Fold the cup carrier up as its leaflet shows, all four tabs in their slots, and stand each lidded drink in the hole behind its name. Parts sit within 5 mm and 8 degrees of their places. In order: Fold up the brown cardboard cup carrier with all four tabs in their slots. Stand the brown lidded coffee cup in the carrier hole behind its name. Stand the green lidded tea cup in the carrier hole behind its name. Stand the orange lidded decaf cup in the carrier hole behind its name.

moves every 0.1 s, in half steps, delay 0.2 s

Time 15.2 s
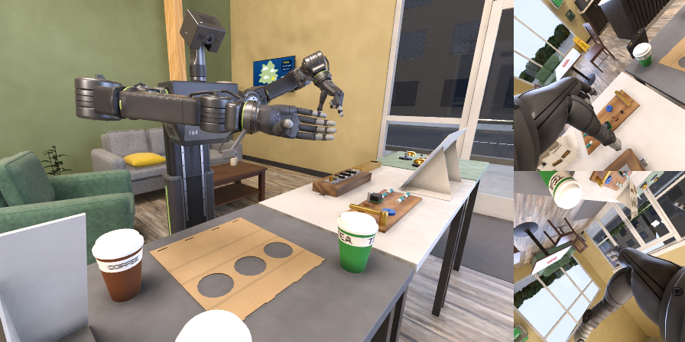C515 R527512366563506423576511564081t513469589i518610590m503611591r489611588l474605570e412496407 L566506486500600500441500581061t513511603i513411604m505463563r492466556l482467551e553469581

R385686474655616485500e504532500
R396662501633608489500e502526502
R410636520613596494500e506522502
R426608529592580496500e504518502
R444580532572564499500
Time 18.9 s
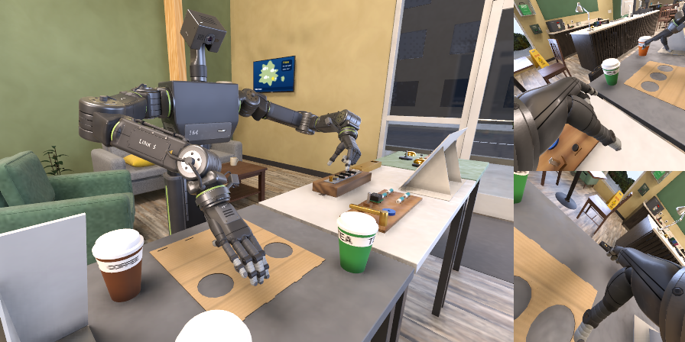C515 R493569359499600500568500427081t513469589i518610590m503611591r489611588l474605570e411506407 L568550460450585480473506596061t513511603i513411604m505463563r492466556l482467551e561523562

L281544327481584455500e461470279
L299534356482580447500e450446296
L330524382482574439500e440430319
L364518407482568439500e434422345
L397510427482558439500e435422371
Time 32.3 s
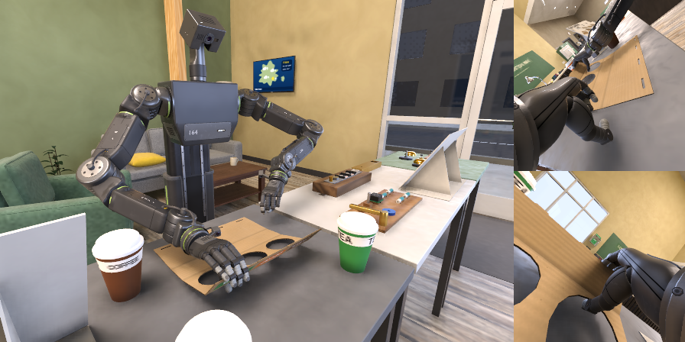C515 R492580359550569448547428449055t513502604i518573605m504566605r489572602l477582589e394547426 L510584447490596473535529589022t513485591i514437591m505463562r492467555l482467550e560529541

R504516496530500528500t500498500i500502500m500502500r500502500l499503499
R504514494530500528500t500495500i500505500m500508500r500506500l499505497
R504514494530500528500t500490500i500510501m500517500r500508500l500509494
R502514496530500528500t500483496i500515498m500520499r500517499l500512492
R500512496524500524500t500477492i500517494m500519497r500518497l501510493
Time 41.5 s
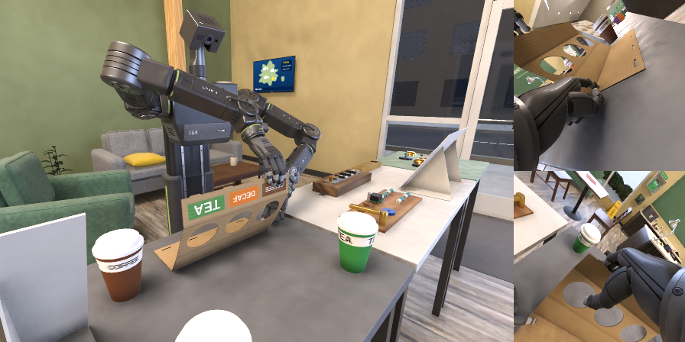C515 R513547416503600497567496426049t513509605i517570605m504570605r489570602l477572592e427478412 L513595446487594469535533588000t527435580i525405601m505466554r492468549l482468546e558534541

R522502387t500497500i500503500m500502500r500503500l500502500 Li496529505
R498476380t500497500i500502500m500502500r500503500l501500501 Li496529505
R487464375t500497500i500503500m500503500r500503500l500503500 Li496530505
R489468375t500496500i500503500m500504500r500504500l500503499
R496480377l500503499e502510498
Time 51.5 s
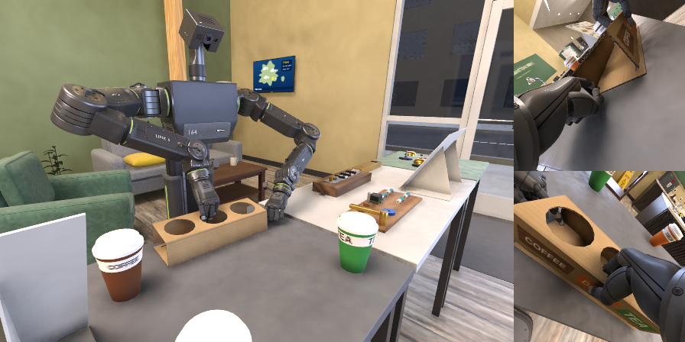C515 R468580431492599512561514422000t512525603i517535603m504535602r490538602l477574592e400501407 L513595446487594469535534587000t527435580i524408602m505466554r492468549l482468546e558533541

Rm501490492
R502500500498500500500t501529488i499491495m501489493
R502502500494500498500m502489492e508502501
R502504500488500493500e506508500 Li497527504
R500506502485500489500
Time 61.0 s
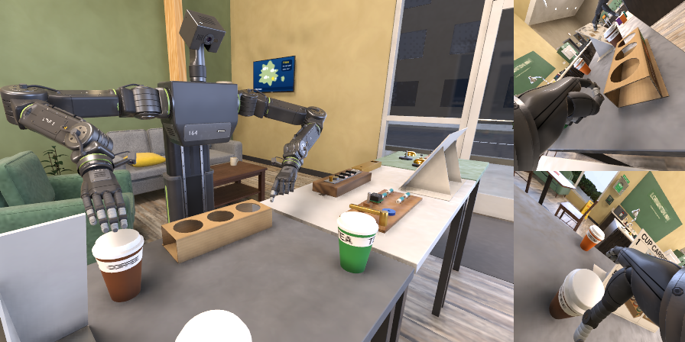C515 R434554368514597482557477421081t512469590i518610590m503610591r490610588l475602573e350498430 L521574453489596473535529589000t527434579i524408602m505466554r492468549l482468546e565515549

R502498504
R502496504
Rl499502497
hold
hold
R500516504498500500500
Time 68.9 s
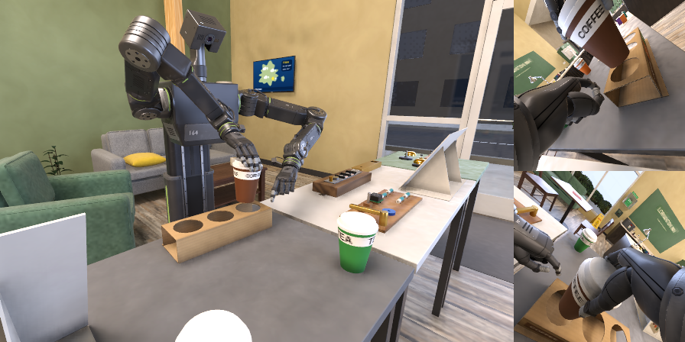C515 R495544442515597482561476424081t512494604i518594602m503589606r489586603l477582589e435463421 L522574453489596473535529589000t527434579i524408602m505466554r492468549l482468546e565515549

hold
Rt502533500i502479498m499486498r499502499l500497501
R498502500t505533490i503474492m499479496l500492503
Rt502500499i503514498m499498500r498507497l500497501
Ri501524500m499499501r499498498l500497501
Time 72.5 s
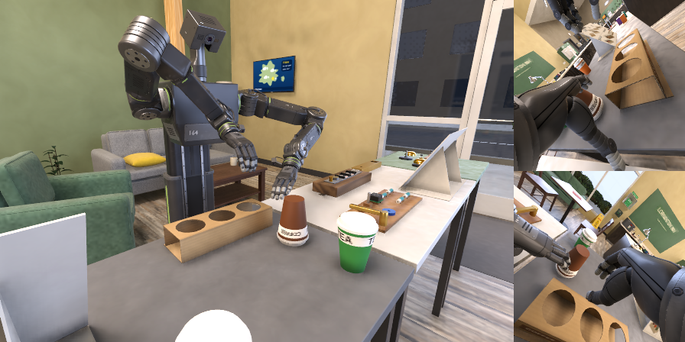C515 R495544442515597482561476424033t513517605i517562605m503563605r490563602l477564592e435463421 L522574453489596473535529589081t513531589i518390590m503390591r490389588l474395570e565515549

R465496421498494500500t500498500i500502500m500502500r500502500l500502500e417482480 L546472499493458550500t500492506i500504503m500503501r500503503l501502503
R460494407500494500500t500493500i500507500m500507500r500507500l500507500e399494475 L546474497490458551500t500498502i500501501m500501501
R457494401500494500500t500498500i500502500m500502500r500502500l500501500e384512466 L542476495490456553500t500496502i500504502m500503501r500503502l501502502
R455494399500494498500t500493500i500506500m500506500r500507500l500505499e372536463 L539480491490456553500t500503498i500501501m500501501
R453494401t500498500i500502500m500502500r500502500l500501500e364556463 L533484488490456553500t500501499r500503502l501502502
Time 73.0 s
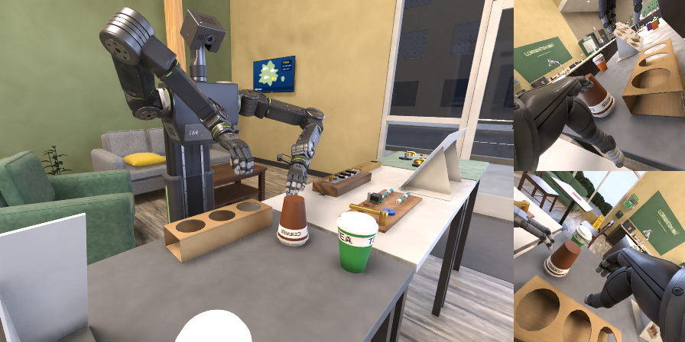C515 R491544431515597481563476426046t513510605i518569605m503569605r489569602l477572592e424459419 L528569452471589465506539592081t513524595i517394593m503393593r490393592l475398574e564517556

R449496402498496498500t500493500i500507500m500507500r500507500l500506498e362570468 L527490484490456551500t500493504i500504502m500502501
R444496404498496500500t500497500i500503500m500503500r500502500l500502500e363574481 L520494477490456551500t500498502i500503503m500504504r500503502l501502502
R438498408498494500500t500492500i500507500m500507500r500507500l500506498e366578493 L514500473490456553500i500503503
R436498409t500496500i500503500m500503500r500503500l500504498e371576503 L510504469490456553500t500501500i500502502m500504503r500503502l500502502
R434498411498496498500t500492500i500508500m500508500r500508500l500507497e379574514 L504510466490454553500t500498501i500501500m500501500
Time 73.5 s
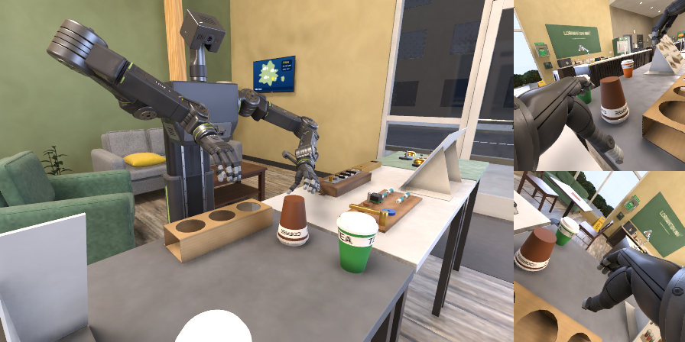C515 R483543411517597482566476429061t512503605i518576605m503576606r489577603l477577591e398469412 L534566449454573448466539585081t513522596i517398595m503395595r490397594l476401576e559528563

R432500413498496498500t500497500i500504500m500504500r500504499l500504498e392574521 L498512464490454553500t500493503i500505502m500503501r500502502l500502502
R432500415498496498500t500493499i500506499m500508500r500508499l500506497e400568527 L497516462492454554500t500500501i500502501m500501501
R431500417498496498500t500497499m500504499r500504500l500503498e414562530 L495516460492454554500t500498501i500502502m500504503r500502502l500502502
R439498426t500492497i500508497m500508498r500508499l499507496e436548528 L493516459492454554500t500499501i500498499m500499500
R450498438496498500500t500488494i500511494m500511495r500511495l500508495e450540523 L493514461491456549500t500489504i500504502m500503501
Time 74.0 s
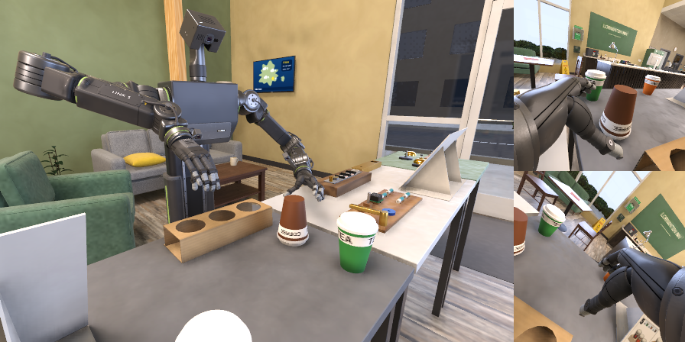C515 R471543394518597482568475431077t512494605i518584605m503584606r489585602l477584588e374483414 L535566441450551430431525568081t513519598i517402598m503400598r490400596l476403579e543551563

R467498462498498500500t499485492i500515491m500512494r500514492l500511492e473526514 L494510472494468536500t500499501i501500500m500499500
Rt498483489i500514490m500516489r500517488l498514487e487512507 L495506484t500493502i500505502m500503501
Rt501487490i500514490m500511492 Lt500506498i500499500m500501501
Rt501492493m500510492r500508494 L500500500500496504500t500499500i500501500
Rr500504497l499503496 Lt500490503i500505502m500503501
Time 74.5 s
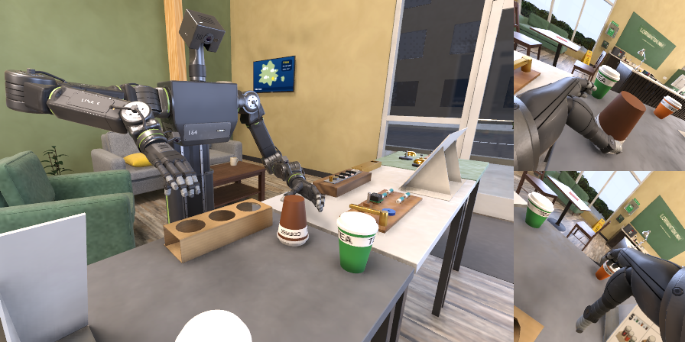C515 R462543382519597482569474433081t512477596i518601596m503600598r489602594l476597579e364490419 L534568434456533416412504548081t513514601i518403599m503401600r490401598l476405580e521567555

Rl499503496 Lt500501500i500499500m500499500
R500498502 Lt500506498i500498500m500499500
hold
hold
R502498502
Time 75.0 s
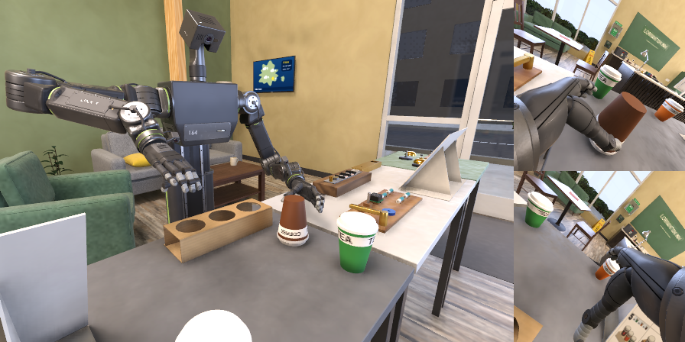C515 R461543382519597482569474433081t513469589i518610590m503610591r489611588l474604571e364490419 L535569434457532416411502546081t513514601i518404600m503402601r490401598l476405580e520568555

R504498504 L502498502
hold
Rl500501499
hold
hold
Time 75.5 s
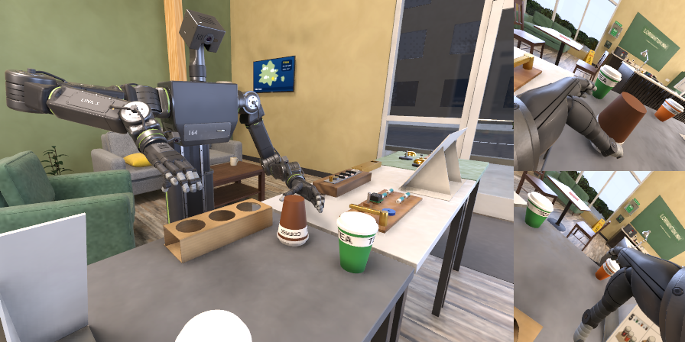C515 R462543382519597482569474433081t513469589i518610590m503610591r489611588l474605571e364490419 L535568434457532416411502546081t513518599i518403600m503402601r490401598l476405580e520568555

R500498502 L491506485t500499500r500502501l500502501
L482512469t500494502i500503501m500502500r500504502l500503502
L475518452t500497501i500502501m500502501l500501501
L472518444t500495502i500502501r500504502l500503502
L472520444t500487504i500506502m500503501
L473518448t500499501i500503502m500503502
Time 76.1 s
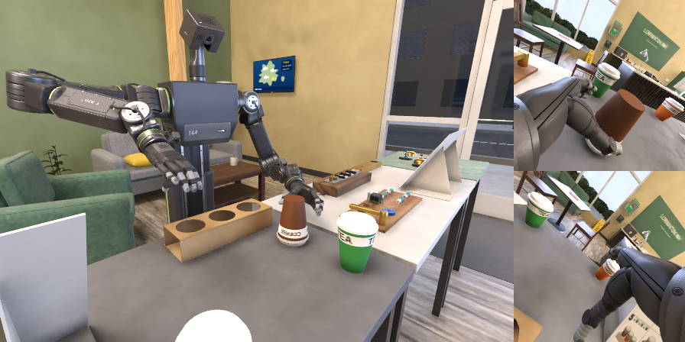C515 R462543382519597482569474433081t513469589i518610590m503610591r489611588l474605570e365490419 L533570430457532416411503546081t513515600i518405600m503403601r490405600l476407582e518569551

L480514465t500495502i500503502m500502501
L489506481t500507498i500497499m500500501
Lt500499500i500501500m500501500
Lt500488502i500507502m500504501r500504501l500503503
Lt500499501i500504502m500504502r500505501
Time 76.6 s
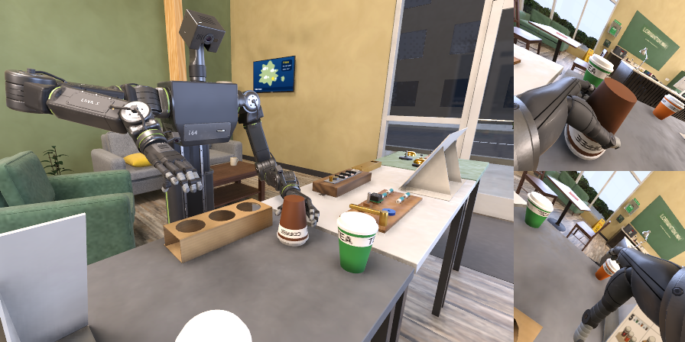C515 R462543382519597482569474433081t513469589i518610590m503610591r489611588l474605570e365490419 L528574420457532416411503546081t512509603i518408602m503406603r490407601l476410584e513571542

Lt500497502i500507503m500509503r500510501l500507505
L500500502t500498501i500508502m500509502r500512501l501508504
Lt500494500i500513501m500510500r499513500l501507504
Lt500492500i500512500m500512500r499512500l500508503
Lt500502500i500511500m500512500r500499500l500510502
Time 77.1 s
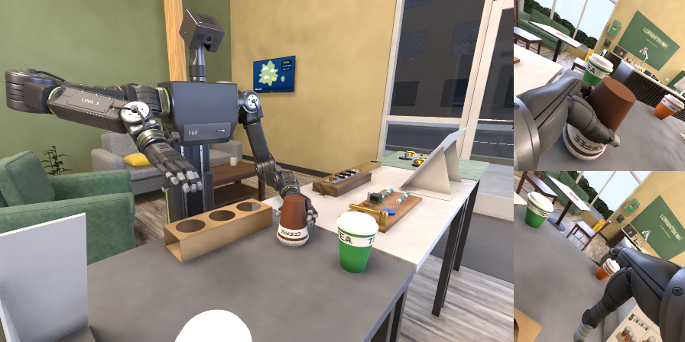C515 R462543382519597482569474433081t513469589i518610590m503610591r489611588l474605570e365490419 L528573420457532416411503546077t512505605i517416605m503415605r490417602l476417588e513571541

Li500497500l500511501
Lt501481501i500504500m500501500r500502500l500501500
Lt501461499i500512499m500501499l500497500
Lt502453495i500520498m500506499r500505500
Lt500461495m500511499r500506500l500504501
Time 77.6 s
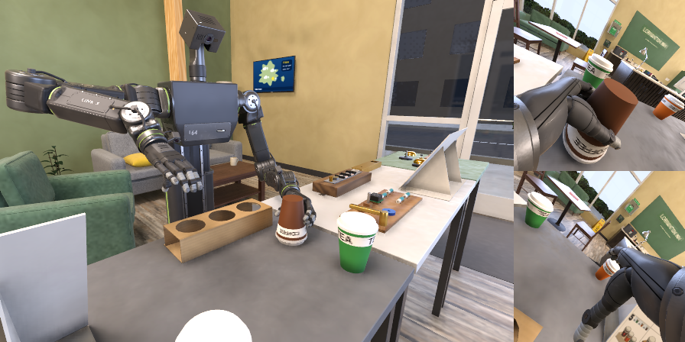C515 R462543382519597482569474433081t513469589i518610590m503610591r489611588l474605570e365490419 L528574420457532416411503546070t513507604i518425606m503425606r490421602l477428591e513571541

Lt499463495i499522498
Lm500512499r501508501
Ll501505501
Lt498462495l501504501
hold
L500498502r500506500
L502494502
L502488502500502500500
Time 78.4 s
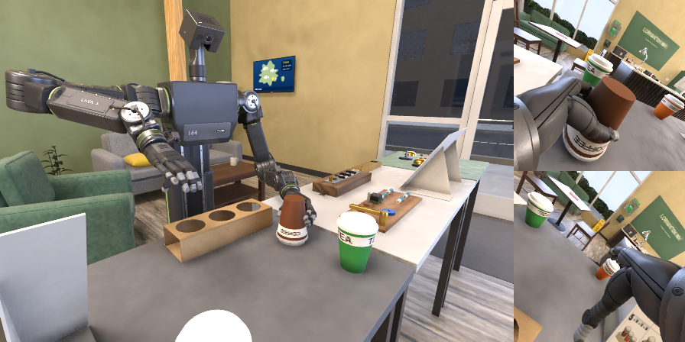C515 R462543382519597482569474433081t513469589i518610590m503610591r489611588l474605570e365490419 L528574420457533416411503546064t514501605i518425605m503423605r490422602l477425591e513571541

L502480500503506492500
L500472498507512482500
L500470496512518471500
L500472494519526461500
L500476494521530453500
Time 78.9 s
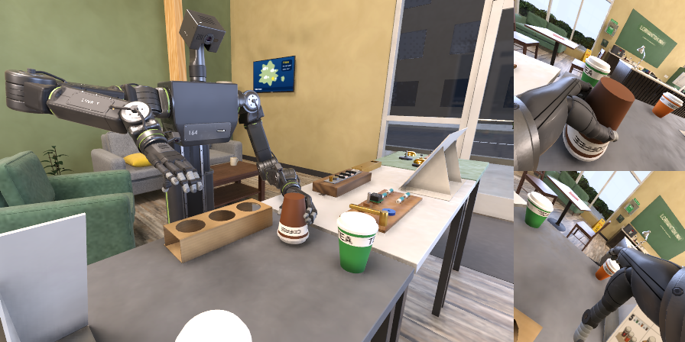C515 R462543382519597482569474433081t513469589i518610590m503610591r489611588l474605570e365490419 L528571420456537418413506549064t513500605i517425605m503422605r489422602l476425591e515570541

L501480492524532449500t498462495e604440477
L501484492526532448500
L503488492526532448500
L502492494526534448500
L500496494526534448500
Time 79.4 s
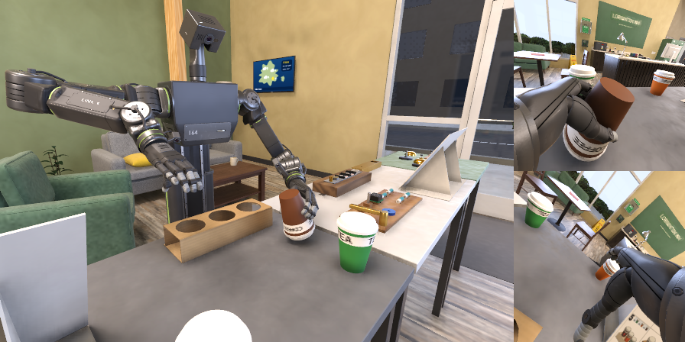C515 R462543382519597482569474433081t513469589i518610590m503610591r489611588l474605570e364490419 L528568418457562434429522567064t511501605i517426605m503423605r489422602l476425591e532561538

L498498494526534448500
L499502492526534448500
L499504492525534450500
L499508492525532450500
L498508494524532449500
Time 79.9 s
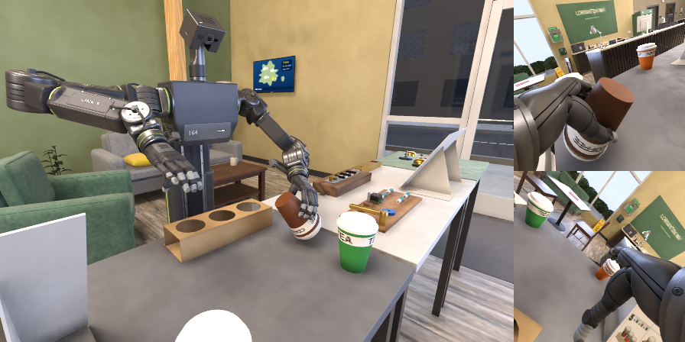C515 R462543382519597482569474433081t513469589i518610590m503610591r489611588l474605570e364490419 L528570417471585456456529585064t511501605i517426605m503423605r489422602l476425591e545550531

L496512494524532447500
L496512494524534447500
L496514494526534448500
L496514494526532448500
L496514494526532448500t501462495m501510499
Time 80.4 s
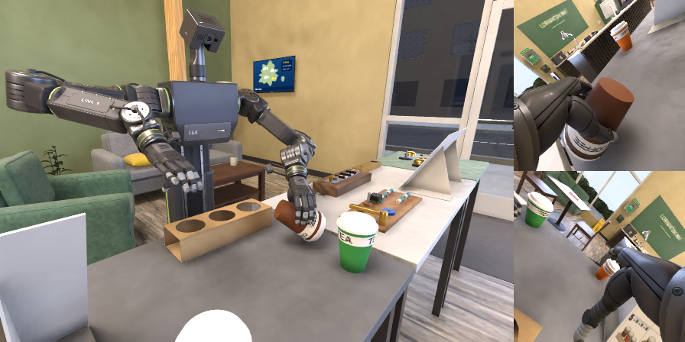C515 R462543382519597482569474433081t513469589i518610590m503610591r489611588l474605570e364490419 L529573415495597475485524596064t511501605i517426605m503423605r489422602l477425591e549542522

L496516494524532449500e497464450
L496518494524532449500
L498520496524532447500
L498520496524532449500
L498518496521528455500
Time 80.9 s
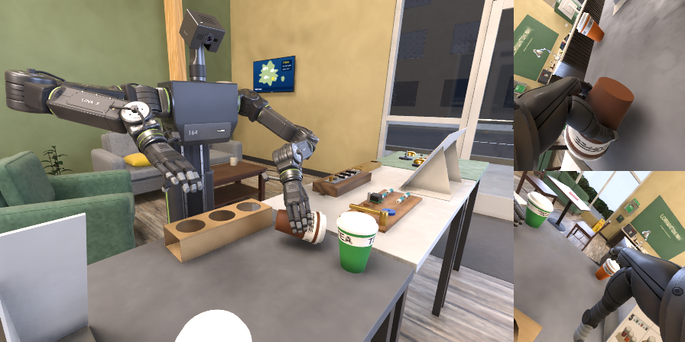C515 R462543382519597482569474433081t513469589i518610590m503610591r489611588l474605570e364490419 L529577414525596490513507599064t513501605i517426605m503423605r489422602l477426591e549535513

L498518498516522465500
L498518500512514477500t498462495
L500514502
L500512504
L500508504
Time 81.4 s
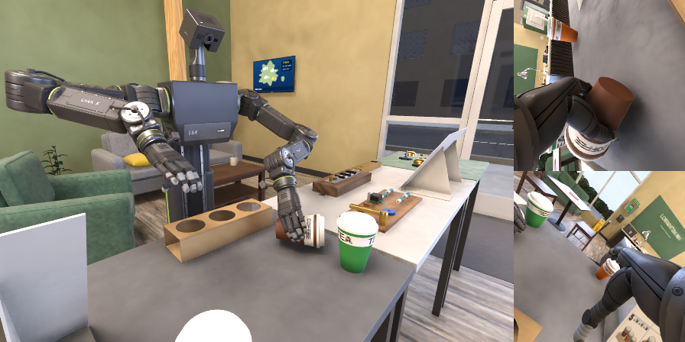C515 R462543382519597482569474433081t513469589i518610590m503610591r489611588l474605570e364490419 L530581413548588496528490595064t513501605i517426605m503423605r489422602l477426591e547532505

L500506502
L500502502
L500500502
hold
hold
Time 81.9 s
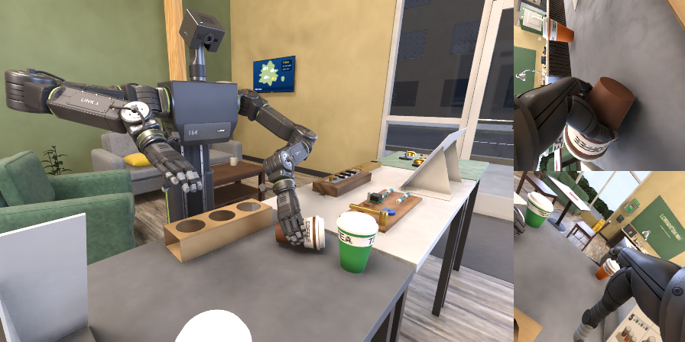C515 R462543382519597482569474433081t513469589i518610590m503610591r489611588l474605570e364490419 L530583413549587496529489595064t513501605i517426605m503423605r489422602l477426591e546532505

L500500502t498481500i500510500m500505500r500503500l500502500
Lt499500500i500501500m500501500r500500501l499500500
Lt500501500i500499500m500499500r500499500l500501500
Lt500501500i500498500m500498500r500498500l500498500
Lt500500501i500498500m500497500r500497500l500496499
Lt499501501i500497500m500497500r500497500l500497500
Lt499507499i500492500m500492500r500493500l500491496
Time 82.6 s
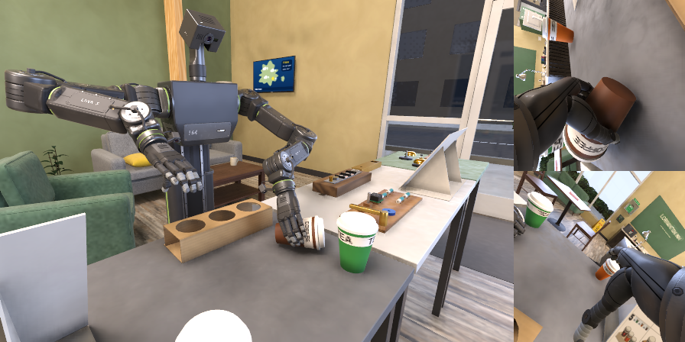C515 R462543382519597482569474433081t513469589i518610590m503610591r489611588l474605570e364490419 L529583413549587496529489595069t514504604i517424605m503421605r489420602l477424591e546533505

Lt499513495i500484497m500487498r500488498l500490495
Lt500515493i500486496m500488497r500488497l499486492
Lt500508496l499491494
Lt500499500
Lt501496502l500499499
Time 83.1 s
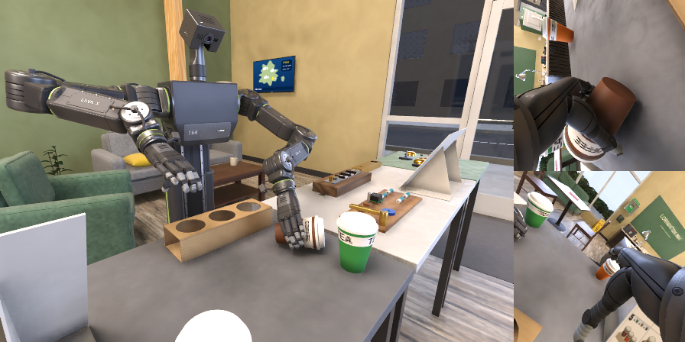C515 R462543382519597482569474433081t513469589i518610590m503610591r489611588l474605570e364490419 L529583413549587496529489595081t513518600i517408602m503407603r489407600l476410584e546533505

Lt500497501
Lt500499500
hold
hold
L500488504500500504500t500503498i500497498m500497498r500497498l500498498
L500468504501500512500
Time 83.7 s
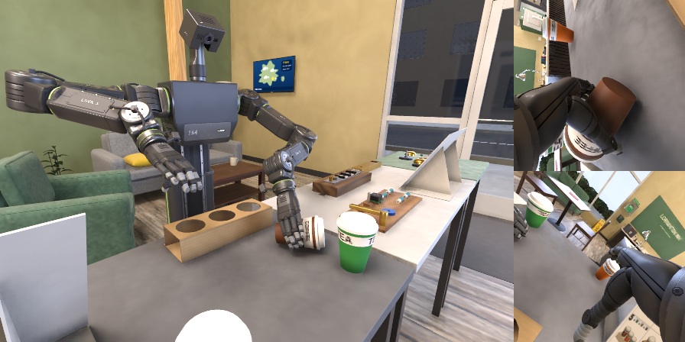C515 R462543382519597482569474433081t513469589i518610590m503610591r489611588l474605570e364490419 L529583413549587496529489595081t513515600i517406601m503406603r489405599l476407582e546533505

L504458502504498526500l500498498
L510458499509496545500
L516468497512492557500l500500501
L522476498513492567500
L524480498515492569500l500499500
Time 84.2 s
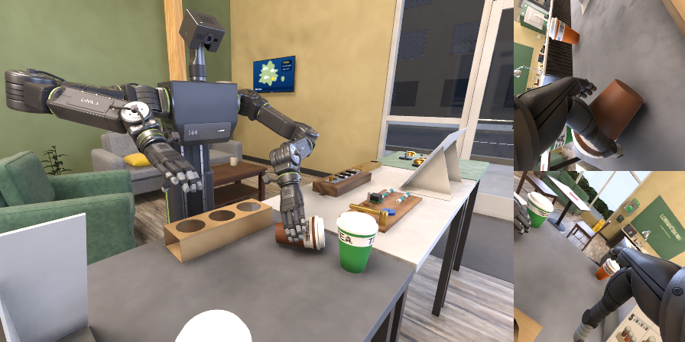C515 R462543382519597482569474433081t513469589i518610590m503610591r489611588l474605570e364490419 L530578413535594499529490595081t513518599i517403599m503403601r489402598l476405580e548530505

L524482496513492571500
L518486497510494561500
L512490499505496540500
hold
hold
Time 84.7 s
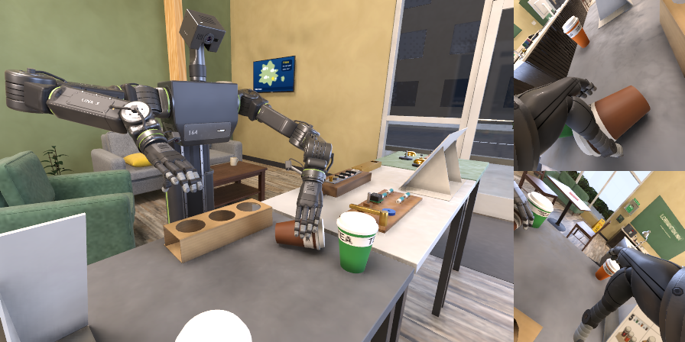C515 R462543382519597482569474433081t513469589i518610590m503610591r489611588l474605570e364490419 L533575412491599509528494596081t513518599i517403599m503403601r489402598l476405580e548529505

hold
hold
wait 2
L498512504500498500500t500500501r500501501l500501500
L498526506500496500500t500496502i500502501m500501500l500501501
L495536508500494500500t500499501m500501501
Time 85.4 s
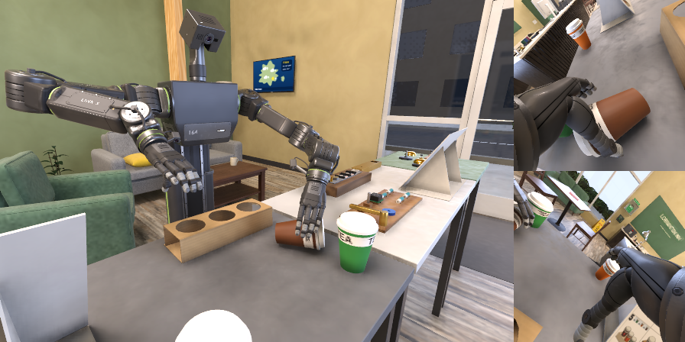C515 R462543382519597482569474433081t513469589i518610590m503610591r489611588l474605570e364490419 L533575412486599509528495596081t513518599i517403599m503403601r489402598l476405580e548530505

L495538508500494500500t500495502i500503501
L495528508t500488503i500506502m500503501
L498516506t500499500i501500500m500501500
Lt500498501i500501501m500501501
Lt500505499i500497499m500501501r500503502l500505504
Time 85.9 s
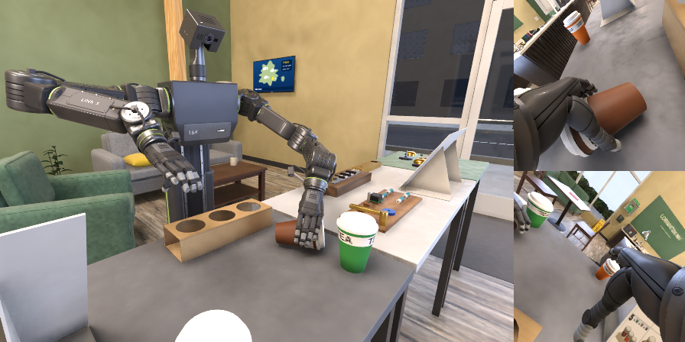C515 R462543382519597482569474433081t513469589i518610590m503610591r489611588l474605570e364490419 L532581413485599509525495597081t513510602i517408601m503405602r489403598l476406581e546532506

Lt500497502i500504503m500507503r500509504
Lt500492503i500509504m500512503r500513503
Li500511504r500513502
Lt500493502i500511502m500509501r500511500
Lt500498500i500510500m500511500r500512500
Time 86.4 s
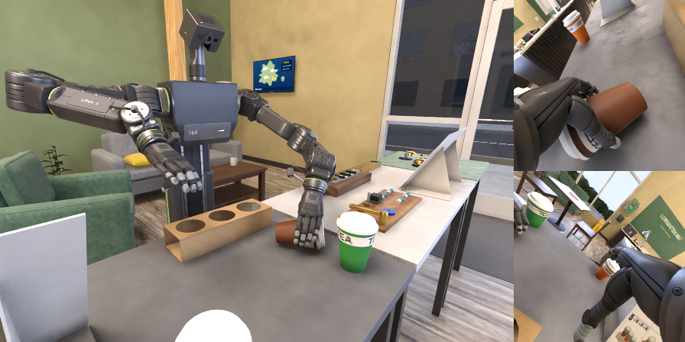C515 R462543382519597482569474433081t513469589i518610590m503610591r489611588l474605570e364490419 L532581413486599509525495597081t513508604i518412604m503413605r489414602l476409584e546533506

Lt500507498i500512500m500512500r500512500
Li500511500m500512500r500499500
Li500513500m500498500
Lt499491502i500499500m500499500r500501500l500501501
Lt500475505i500503500m500502500r500502500l500502501
